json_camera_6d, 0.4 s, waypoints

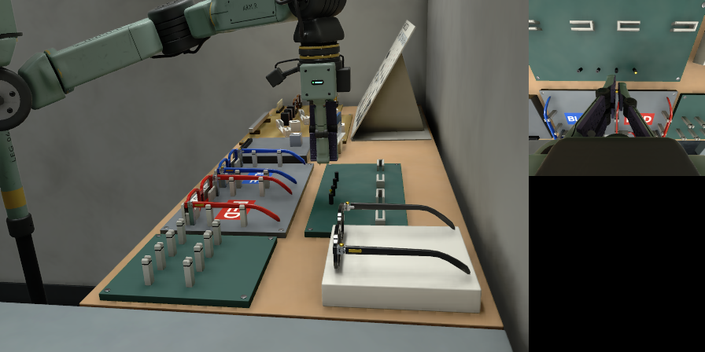R 97 -39 878, 7 95 30, -20 31 -93, 3. Camera 1119, -7 -95 -30
{"arm": {"position": [0.097, -0.039, 0.878], "rotation": [0.977, -0.007, -0.213, -0.200, 0.308, -0.930], "gripper": 0.003}}

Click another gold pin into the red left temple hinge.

{"arm": {"position": [-0.040, -0.041, 0.906], "rotation": [0.977, -0.004, -0.212, -0.200, 0.306, -0.931], "gripper": 0.000}}
